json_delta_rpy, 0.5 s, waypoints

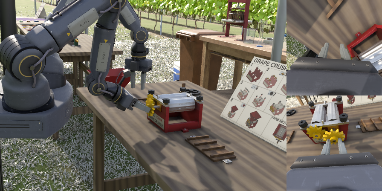R 453 48 91, 82 31 -48, 32 -94 -6, 23. L 436 262 121, 0 0 -100, 86 -51 0, 36. Base. Camera 336 -1292 519, 8 96 -27, 100 -7 4

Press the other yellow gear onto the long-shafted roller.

{"right": {"position": {"x": 11.4, "y": 4.5, "z": 0.1}, "grip": 0.00}, "left": {"position": {"x": 0.1, "y": 0.0, "z": -0.1}, "rotation": {"roll": 0.1, "pitch": 0.0, "yaw": 0.0}}, "base": {"forward": 0.1, "left": 0.1, "turn_left": 0.0}}
